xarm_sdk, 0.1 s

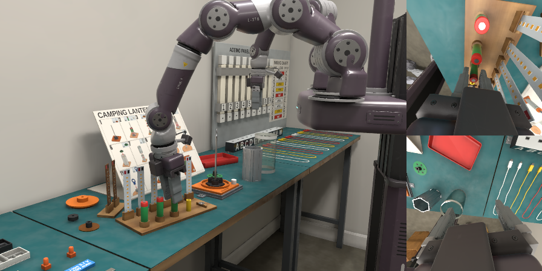R 323 -433 254, 0 0 -100, 0 -100 0, 94. L 461 242 66, -11 -17 -98, 83 -56 0, 26. Base. Camera 144 1152 407, 25 -95 -18, -97 -25 2
right.set_servo_cartesian([322.8, -432.5, 254.2, -179.9, 0.1, 0.0])
right.set_gripper_position(850)
left.set_servo_cartesian([461.0, 242.0, 66.0, 179.8, 11.9, 55.7])
left.set_gripper_position(236)
base.move(0.0, 0.0, 0.0)

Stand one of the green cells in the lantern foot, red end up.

right.set_servo_cartesian([322.8, -432.5, 254.2, -180.0, 0.1, 0.0])
left.set_servo_cartesian([460.9, 242.0, 65.7, 179.7, 11.8, 55.7])
left.set_gripper_position(3)
base.move(0.0, -0.1, 0.0)
